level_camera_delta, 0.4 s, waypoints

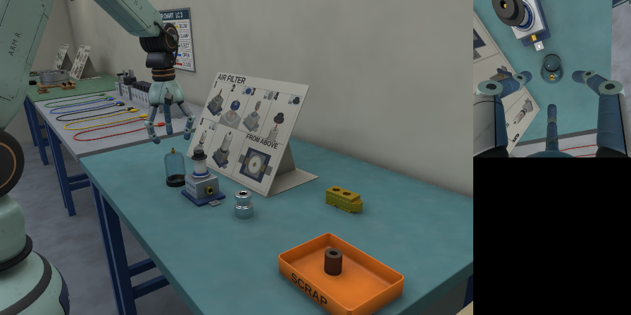R -195 294 987, 0 100 1, -96 0 27, 74, tips 0 -45 146, 39 22 147, -39 22 146. Base. Camera 439, -2 35 94, 100 6 0

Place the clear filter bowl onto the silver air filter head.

R501569500500500500501t500500500i500500500m499501500 B500500500
